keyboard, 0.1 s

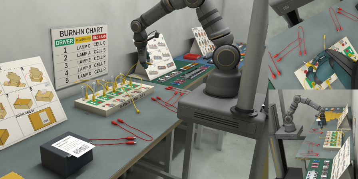R 77 306 1314, 34 65 68, -21 76 -62, 2, tips 17 28 90, 16 46 92, 5 38 52. Base. Camera 499, 1 32 95, 100 -2 0

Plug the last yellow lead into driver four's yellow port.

> a8 s2 i2 e2 j3 x2
